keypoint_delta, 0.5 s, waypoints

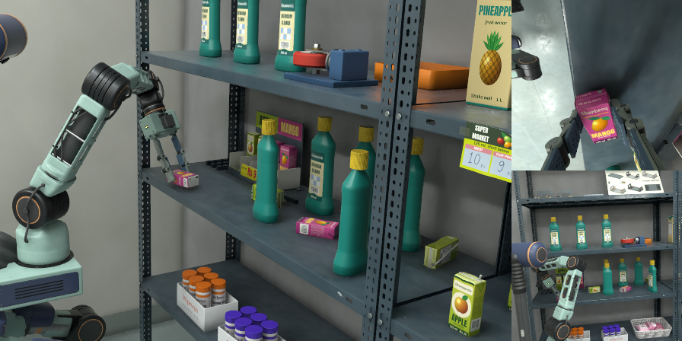R -211 493 1824, 38 87 -31, 69 -5 72, 45. Base. Camera 532, 1 25 97, 100 -3 0

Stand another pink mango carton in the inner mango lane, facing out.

R502476465520518560519486540
